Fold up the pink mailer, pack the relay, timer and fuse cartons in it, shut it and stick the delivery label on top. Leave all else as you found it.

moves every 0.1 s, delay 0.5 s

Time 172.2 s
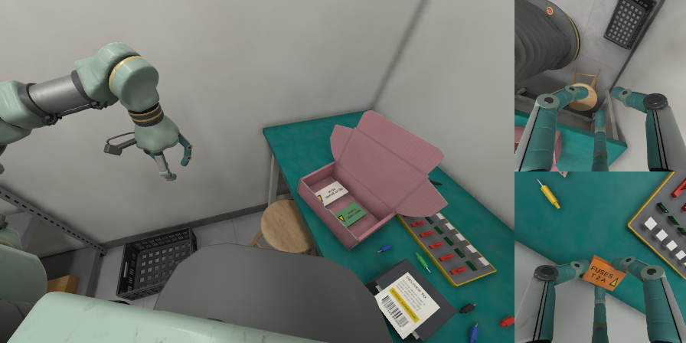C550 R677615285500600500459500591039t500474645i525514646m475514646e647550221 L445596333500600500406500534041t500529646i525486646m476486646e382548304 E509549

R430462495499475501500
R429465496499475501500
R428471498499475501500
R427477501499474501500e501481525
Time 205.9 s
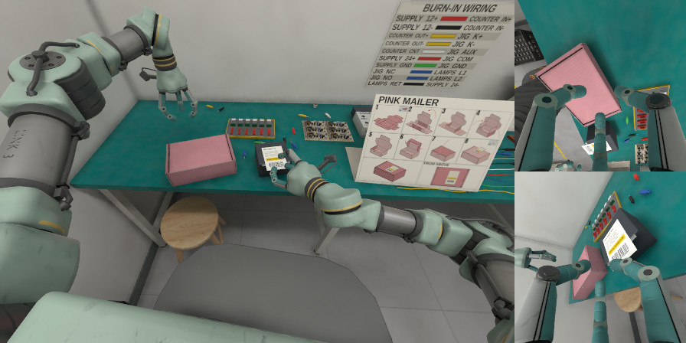C550 R519609348458536583506593463033t500475646i522512647m479513647e611596281 L436594395500600500472500596049t500532647i528484647m472484647e419539327 E509549

hold
hold
hold
hold
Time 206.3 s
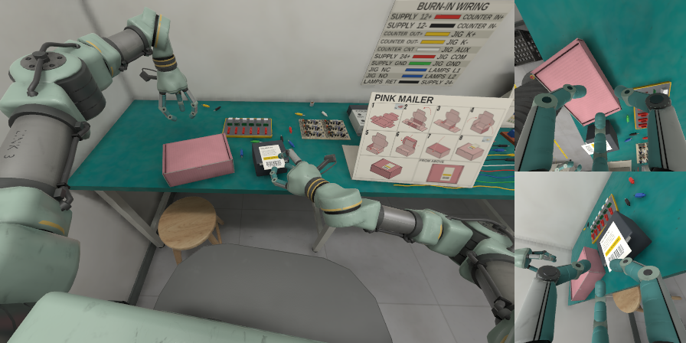C550 R520609347458536583507593463033t500475646i522512647m479513647e612596279 L436595394500600500472500596049t500532647i528484647m472484647e419539324 E509549

hold
hold
R500498498
R500499499
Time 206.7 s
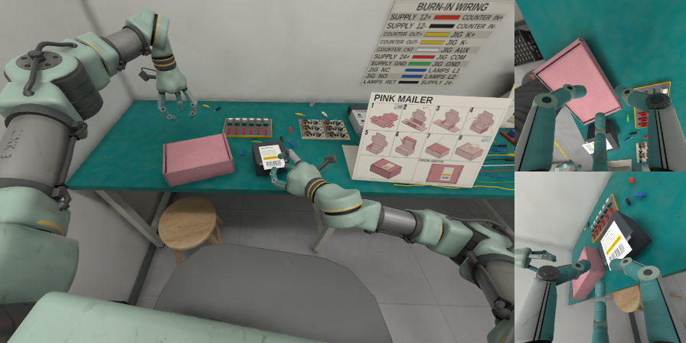C550 R520609347458536583506593463033t500475646i522512647m479513647e611597280 L436594394500600500472500596049t500532647i528484647m472484647e419538325 E509549

R499508501
R498521503
R497532504
R497537505500499500500
R497533507
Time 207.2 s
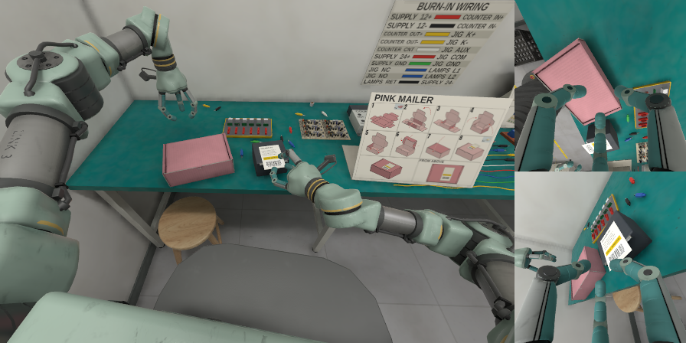C550 R520609347458536583506593463033t500475646i522512647m479513647e611597280 L436595394500600500472500596049t500532647i528484647m472484647e419538325 E509549

R497526510
R496515515
R496506518
R496500520
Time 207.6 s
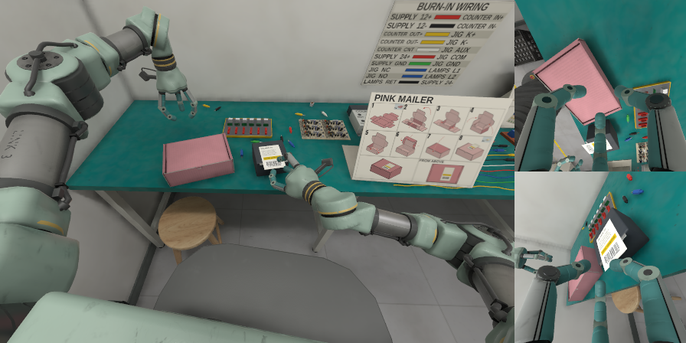C550 R519616349458536583506593463033t500475646i522512647m479513647e610601278 L436595394500600500472500596049t500532647i528484647m472484647e419538325 E509549

R497498521
R498498516
R499498509
hold
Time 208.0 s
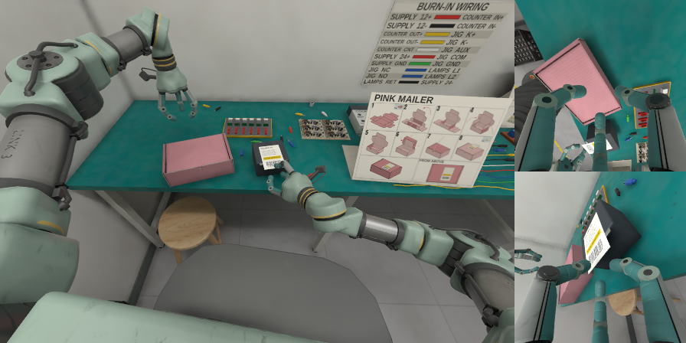C550 R517625353457536583507593463033t500475646i522512647m479513647e607603278 L436594394500600500472500596049t500532647i528484647m472484647e419538325 E509549

hold
hold
Rt500504501i495498500m505497500
hold
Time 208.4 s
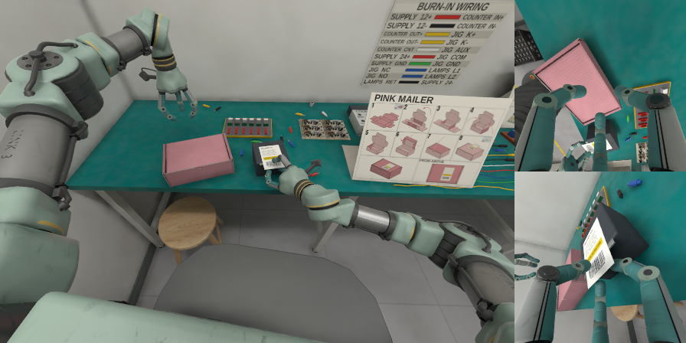C550 R516625360457536583507593463033t500475646i522512647m479513647e605602281 L436595394500600500472500596049t500532647i528484647m472484647e419538325 E509549

Rt500505500i495497500m505497500
Rt500506500i495497500m505497500
Rt500506500i495497500m505497500
Rt500505500i495497500m505497500
Rt500506500i495497500m505497500
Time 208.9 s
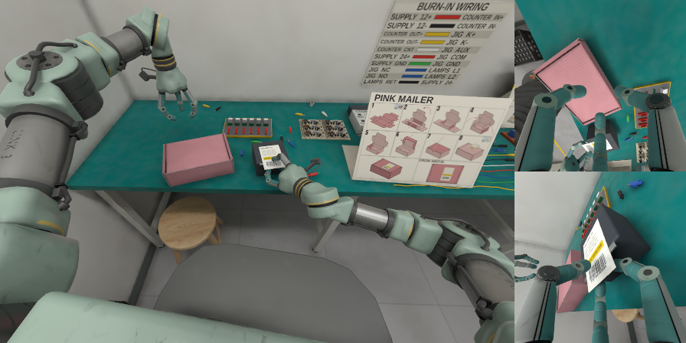C550 R516625360457536583507593463029t500477647i520511647m481512647e605601281 L436594394500600500472500596049t500532647i528484647m472484647e419538325 E509549

Rt500506500i495497500m505497500
Rt500504500i495497500m505496500
Rt500500499i495497499m506496499
Ri495497499
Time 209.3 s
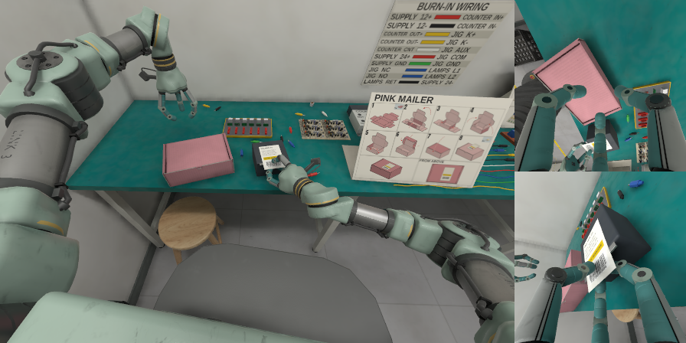C550 R516625360457536583507593463015t500484647i514508647m487508647e605601281 L436595394500600500472500596049t500532647i528484647m472484647e419538325 E509549

Rt500508496i494496496m507496495
Rt500515494i487493491m514492490
Rt500520490i481490485m520489484
Rm519489485
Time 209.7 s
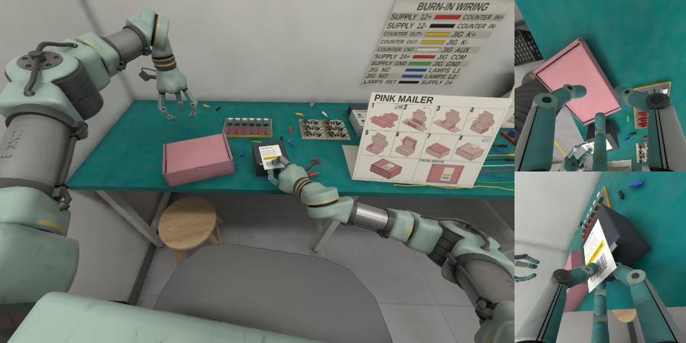C550 R516625360457536583507593463004t500488648i508505647m492505648e605601281 L436594394500600500472500596049t500532647i528484647m472484647e419538325 E509549

Rm519489486
Ri482491487
R502497494
R502492490
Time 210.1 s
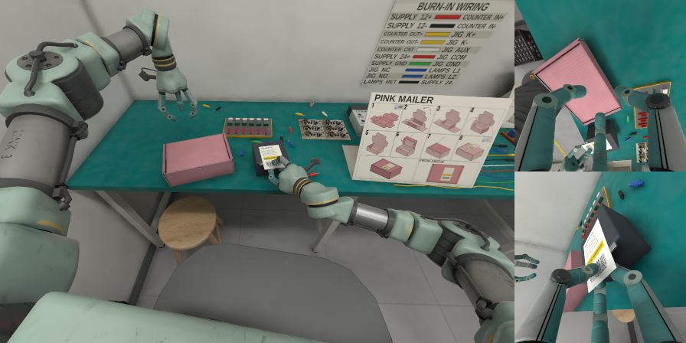C550 R516625360457536583507593463000t500490647i506502646m494503646e605601281 L436595394500600500472500596049t500532647i528484647m472484647e419538325 E509549

R503486485
R504478479499500500500
R505471479498500500500t500515491
R504467480496500500500
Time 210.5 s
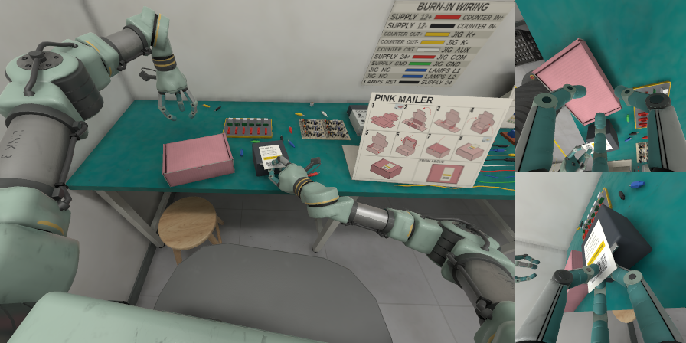C550 R516625360457536583507593463000t500490647i505502645m495503646e605601281 L436595394500600500472500596049t500532647i528484647m472484647e419538325 E509549

R503464485494500499500
R502461492493500499500
R498458504492500498500
R495455516490500498500
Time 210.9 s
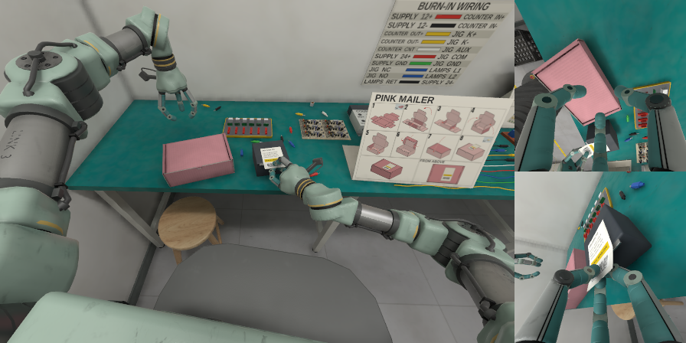C550 R517620355458537583507592463000t500492646i505503645m495503646e608599281 L436594394500600500472500596049t500532647i528484647m472484647e418538325 E509549

R486457524490499498500
R476462527491498499500
R460474526494497499500
R445484524497496499500
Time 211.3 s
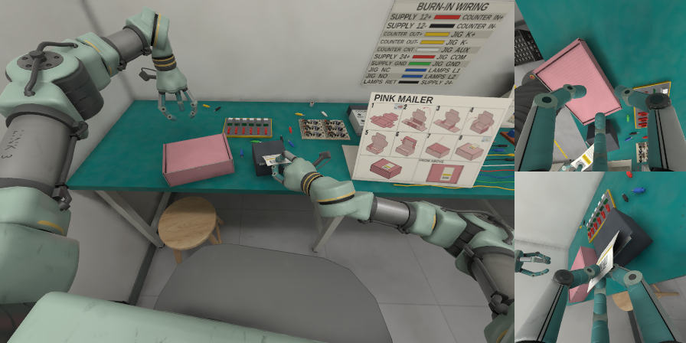C550 R518608351458542580507590456000t500492646i505503645m495503646e610590286 L436595394500600500472500596049t500532647i528484647m472484647e419538325 E509549

R433494522498495499500
R428498520499495500500
R427501518500495500500
R428503516501495500500e434504517
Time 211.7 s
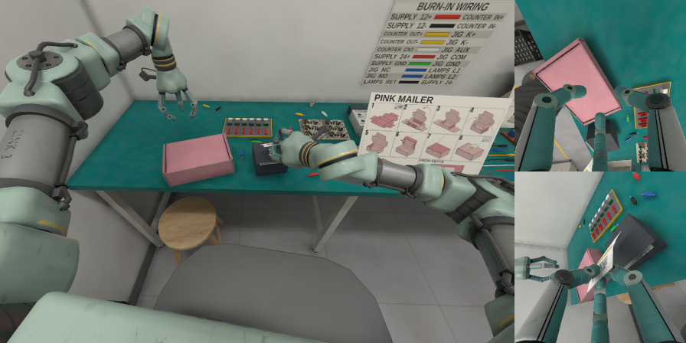C550 R513595359458552574510584447000t500492646i505503645m495503646e602575298 L436595394500600500472500596049t500532647i528484647m472484647e419538325 E509549

R431505513501495500500
R434507511501495501500
R437508509501495501500
R439509508500495501500
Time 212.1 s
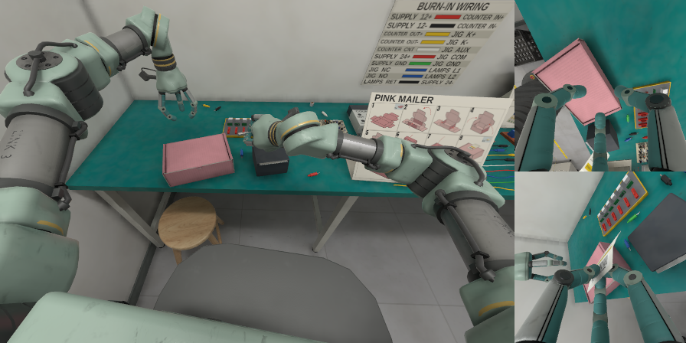C550 R490593367454554570513583445000t500492646i505503645m495503646e581572308 L436595394500600500472500596049t500532647i528484647m472484647e419538325 E509549

R454507506
R475504503501498500500
R493501500
hold
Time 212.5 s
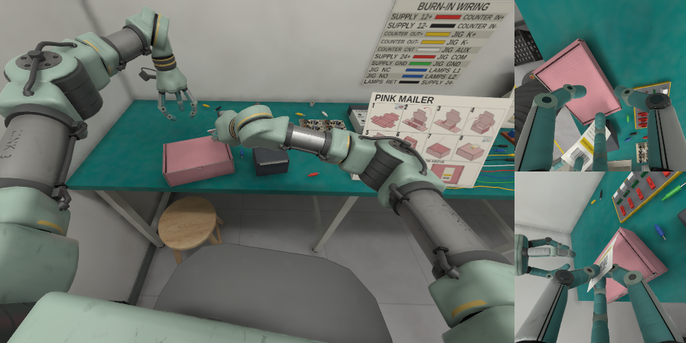C550 R466595372450554568517583446000t500492646i505503645m495503646e560572312 L436594394500600500472500596049t500532647i528484647m472484647e419538325 E509549

hold
hold
R501513498502502503500
R502526497504503506500 L501501497
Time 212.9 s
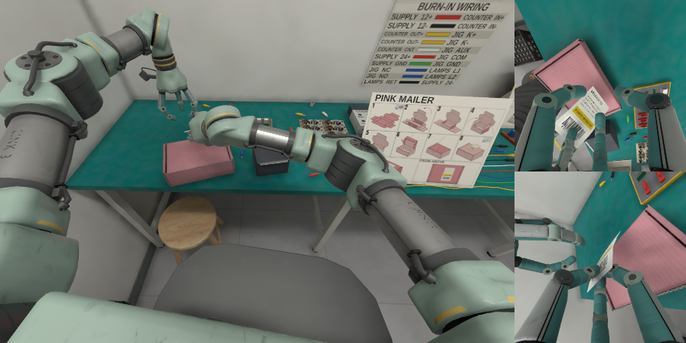C550 R452598375448554566519583447000t500492646i505503645m495503646e549572312 L436595394500600500472500596049t500532647i528484647m472484647e419538325 E509549

R503535495505504507500 L506511497
R504533492506503506500 L512523497500499500500
R504528489506502505500 L516532497
R504525487506500503500 L518534497
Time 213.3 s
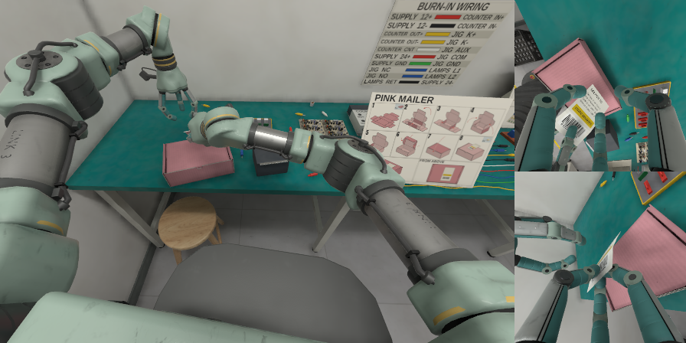C550 R451598375447553566519583448000t500492646i505503645m495503646e549573312 L436594394500600500473500596049t500532647i528484647m472484647e419538325 E509549

R504522488506500502500 L517534497
R504519490505500502500 L516533497
R502512493504500502500 L513530498
L510526498
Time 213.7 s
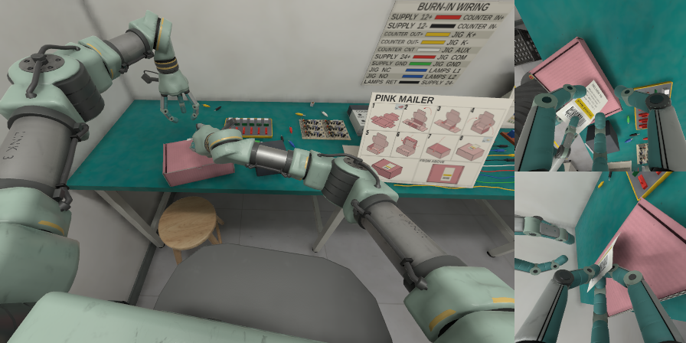C550 R452609373447546571511587452000t500492646i505503645m495503646e550587307 L438599394500600500472500596049t500532647i528484647m472484647e419542325 E509549

R501500498 L506521498
L503517498
L501515498
L501513498
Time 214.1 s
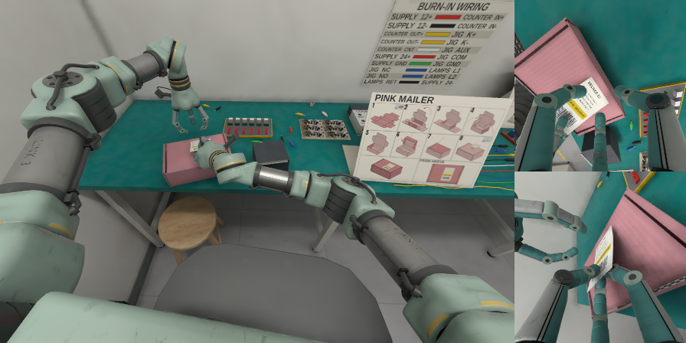C550 R453617370445540574508590457000t500492646i505503645m495503646e552595303 L444612394500600500472500596049t500532647i528484647m472484647e421549326 E509549

L501508498
hold
L500506498500499501500
hold
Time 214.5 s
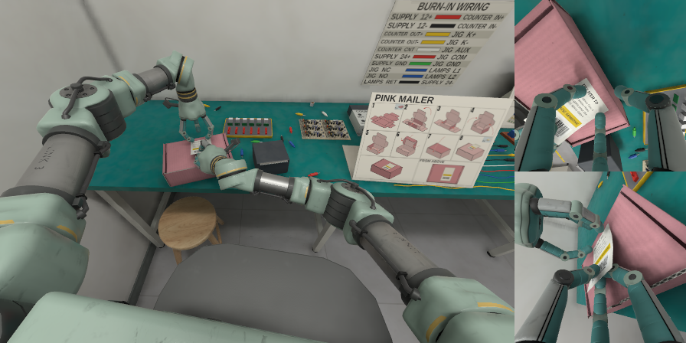C550 R453618370445538574507591459000t500492646i505503645m495503646e552596303 L445619394500600500472500596049t500532647i528484647m472484647e422553327 E509549

hold
Li500499501
Rt500508496i491495494m510494494 Li499499501
Rt500499500i499500500m501500500
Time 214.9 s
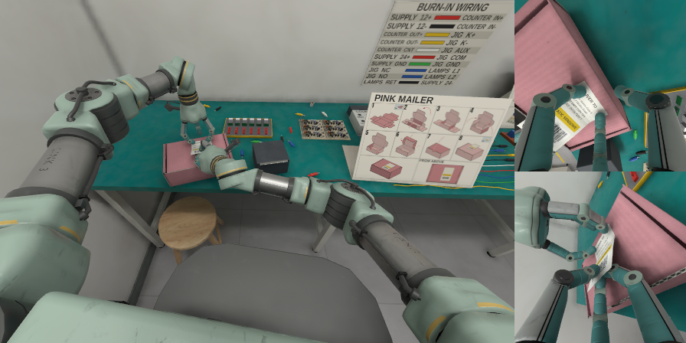C550 R453618370445538574507591459000t500492646i505503645m495503646e552596303 L446621394501600500472500596049t500532647i528484646m472484646e423554328 E509549

Rt500499500i501501500m499501500
Rt500498500i502501500m498501500
Rt500497499i503502499m497501499 Lm499501501
Rt500492500i508504500m493504500
